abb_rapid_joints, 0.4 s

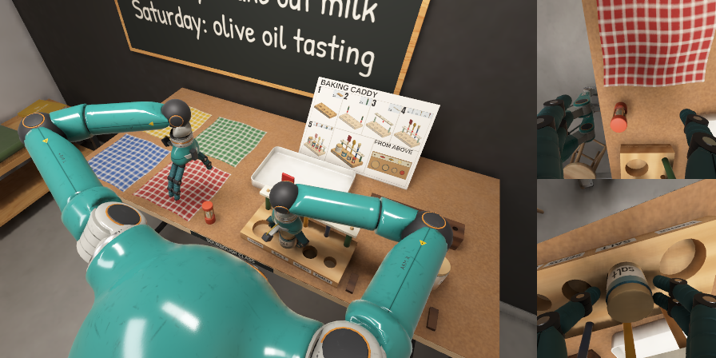R joints 102 37 -74 120 71 -91 29, 398 13 66, 24 4 -97, 22 97 9, 64, tips 0 -41 145, 12 40 147, -12 40 147. L joints 76 101 -46 127 -77 88 43, 380 338 146, -1 0 -100, 100 -8 -1, 126, tips 0 75 145, 12 -74 147, -12 -74 147. Torso joints 419. Base. Camera -83 -200 828, 61 35 -71, 50 -86 0
T_ROB_R: MoveAbsJ [102.1,36.6,-74.3,120.3,70.7,-91.2,28.6], vmax, fine, tool0;
T_ROB_R: g_MoveTo 63.5;
T_ROB_R: Set_thumb [0.0,-40.7,145.4];
T_ROB_R: Set_index [11.5,40.0,146.7];
T_ROB_R: Set_middle [-11.5,39.9,146.7];
T_ROB_L: MoveAbsJ [75.7,101.1,-45.9,126.5,-76.5,87.7,43.5], vmax, fine, tool0;
T_ROB_L: g_MoveTo 126.1;
T_ROB_L: Set_thumb [0.0,75.1,145.4];
T_ROB_L: Set_index [11.5,-74.0,146.6];
T_ROB_L: Set_middle [-11.5,-74.0,146.6];
Set_torso [419.2];
Set_base [0.0,0.0,0.0];

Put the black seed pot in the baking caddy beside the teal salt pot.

T_ROB_R: MoveAbsJ [103.3,37.0,-72.9,120.9,72.6,-92.3,28.9], vmax, fine, tool0;
T_ROB_R: g_MoveTo 63.9;
T_ROB_R: Set_thumb [0.0,-41.6,145.4];
T_ROB_R: Set_index [11.5,40.9,146.7];
T_ROB_R: Set_middle [-11.5,40.8,146.6];
Set_base [0.1,-0.1,0.0];
